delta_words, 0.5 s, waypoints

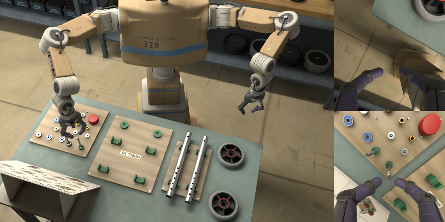R -381 1222 766, 0 100 0, 88 0 47, 22, tips 0 -21 146, 0 17 147. L 399 1241 910, -1 100 0, -97 -1 -24, 28, tips 0 26 144, 0 -18 144. Base. Camera 1344, 1 81 59, 100 -1 0

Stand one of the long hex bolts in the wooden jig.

R right 0 tipaway 0 close 4t500503501i500500500 L right 5 down 4 near 2 tipaway 0 open 18t500506501i500487503 B500500500
